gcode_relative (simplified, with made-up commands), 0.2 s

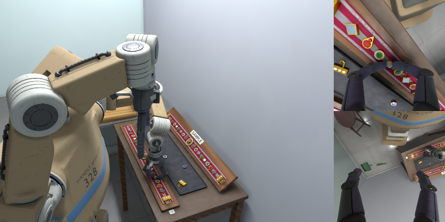R 279 -99 540, 0 0 -100, 0 100 0, 126, tips 0 -74 146, 0 74 147. L 277 292 22, 0 0 -100, -97 26 0, 11, tips 0 14 129, 0 -14 130. Base. Camera 357 -689 947, -3 87 -49, 100 4 2

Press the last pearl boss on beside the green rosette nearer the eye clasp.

T1 G91 G1 X-0.4 Y-0.7 Z0.0
T2 G91 G1 X-0.4 Y0.0 Z-3.8 A0.0 B0.0 C0.0 S0.0
T2 M100 (thumb) 0.0 -1.8 0.0
T2 M100 (index) 0.0 2.8 -1.6
